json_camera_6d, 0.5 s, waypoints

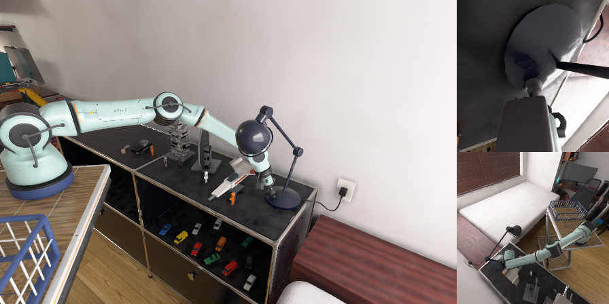R 185 171 1103, 40 84 37, 91 -33 -24, 40. Camera 695, 3 -88 -47
{"arm": {"position": [0.185, 0.171, 1.103], "rotation": [0.076, -0.435, 0.897, 0.914, -0.329, -0.237], "gripper": 0.040}}

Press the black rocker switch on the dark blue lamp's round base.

{"arm": {"position": [0.190, 0.183, 1.108], "rotation": [0.076, -0.437, 0.896, 0.913, -0.330, -0.239], "gripper": 0.040}}
